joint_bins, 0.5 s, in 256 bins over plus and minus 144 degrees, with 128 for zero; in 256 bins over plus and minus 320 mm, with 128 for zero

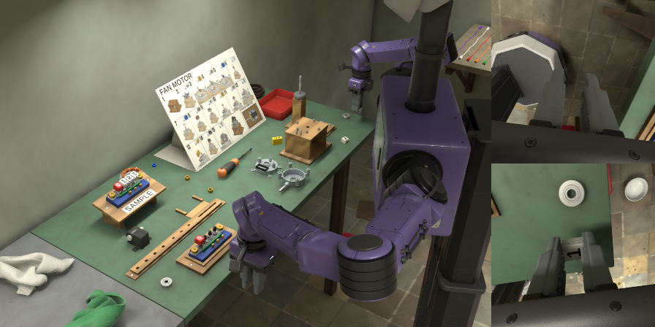R joints 80 123 75 84 76 80 -38, 152 -734 884, 0 0 -100, -44 -90 0, 22. L joints 124 71 45 127 -64 -87 -39, 398 280 941, 0 0 -100, 90 -44 0, 22. Torso joints 785. Base. Camera 256 1236 1916, 13 -82 -55, -99 -15 -1

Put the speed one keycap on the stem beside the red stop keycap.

126 130 139 148 121 138 156 0 128 128 128 128 128 128 128 58 128 128 128 128
